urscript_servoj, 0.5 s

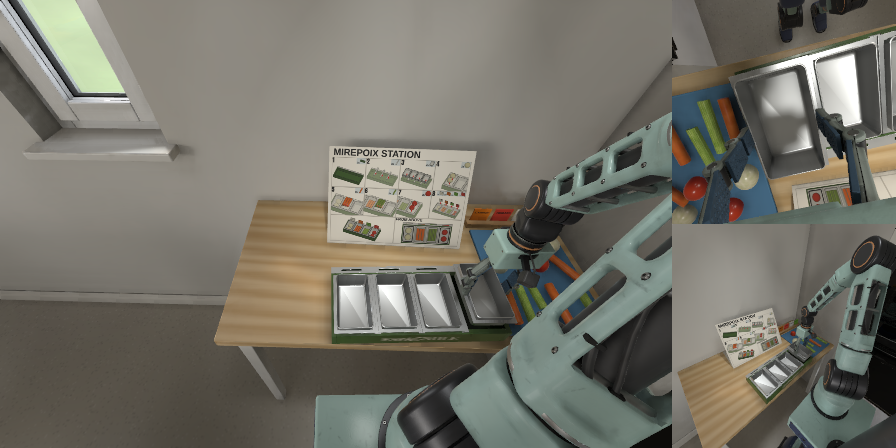R joints 62 26 29 125 -21 34 -18, 340 -229 978, 1 1 -100, -1 100 1, 86. Torso joints 444. Base. Camera -1 134 1579, 67 -1 -74, -1 -100 0
servoj([1.0831, 0.4468, 0.5047, 2.1879, -0.3696, 0.5877, -0.3170])
rq_move(97)
set_torso([0.444])
set_base([0.000, 0.000, 0.0000])

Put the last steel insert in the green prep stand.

servoj([1.0686, 0.4652, 0.4889, 2.1902, -0.3847, 0.5676, -0.3031])
rq_move(112)
set_base([0.000, 0.000, 0.0002])
